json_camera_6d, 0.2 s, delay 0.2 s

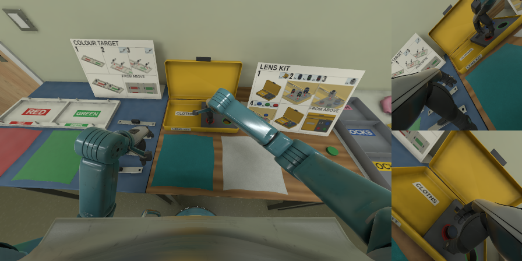R 68 -68 649, 0 57 82, 0 -82 57, 54, tips 15 13 124, 21 81 125, 4 81 126. L -184 66 497, 0 61 80, 0 80 -61, 96, tips 15 12 123, 21 -106 124, 4 -106 125. Base. Head 0 55. Camera 557, 0 -57 -82
{"right": {"position": [0.068, -0.068, 0.649], "rotation": [-1.000, 0.001, 0.004, 0.001, -0.821, 0.571], "gripper": 0.054, "thumb": [0.015, 0.013, 0.124], "index": [0.021, 0.081, 0.125], "middle": [0.004, 0.081, 0.126]}, "left": {"position": [-0.184, 0.066, 0.497], "rotation": [1.000, -0.001, 0.000, 0.001, 0.796, -0.606], "gripper": 0.096, "thumb": [0.015, 0.012, 0.123], "index": [0.021, -0.106, 0.124], "middle": [0.004, -0.106, 0.125]}, "base": [0.000, 0.000, 0.000], "head": [-0.001, 0.960]}

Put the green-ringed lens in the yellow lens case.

{"right": {"position": [0.121, -0.064, 0.598], "rotation": [-1.000, 0.008, -0.002, -0.007, -0.822, 0.570], "gripper": 0.055, "thumb": [0.015, 0.012, 0.124], "index": [0.021, 0.082, 0.125], "middle": [0.004, 0.082, 0.126]}, "left": {"position": [-0.184, 0.066, 0.497], "rotation": [1.000, -0.001, 0.000, 0.001, 0.796, -0.606], "gripper": 0.096, "thumb": [0.015, 0.012, 0.123], "index": [0.021, -0.106, 0.124], "middle": [0.004, -0.106, 0.125]}, "base": [0.000, 0.000, 0.000], "head": [0.000, 0.960]}
